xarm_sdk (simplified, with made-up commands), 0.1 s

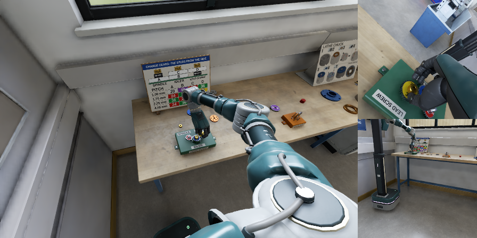R 468 -334 936, -9 0 -100, -100 -3 9, 28, tips 15 25 124, 23 68 125, 6 68 125, -10 41 66, -22 39 60. Base. Head -25 51. Camera 123 -37 1600, 57 -26 -78, -42 -91 0
arm.set_servo_cartesian([467.9, -333.9, 935.9, 174.9, 0.0, -88.5])
arm.set_gripper_position(247)
arm.move_thumb(15.1, 25.3, 124.5)
arm.move_index(23.2, 68.2, 125.2)
arm.move_middle(6.1, 68.3, 125.1)
arm.move_ring(-10.2, 40.8, 66.3)
arm.move_little(-21.6, 38.8, 59.6)
base.move(0.0, 0.0, 0.0)
head.move(-24.6, 51.2)

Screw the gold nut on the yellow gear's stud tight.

arm.set_servo_cartesian([467.8, -333.3, 935.0, 174.9, 0.0, -88.5])
arm.set_gripper_position(197)
arm.move_thumb(15.1, 30.3, 124.5)
arm.move_index(23.2, 64.2, 125.2)
arm.move_middle(6.1, 63.3, 125.1)
arm.move_ring(-10.2, 40.7, 66.4)
arm.move_little(-21.4, 38.8, 59.7)
base.move(-0.1, 0.0, 0.0)
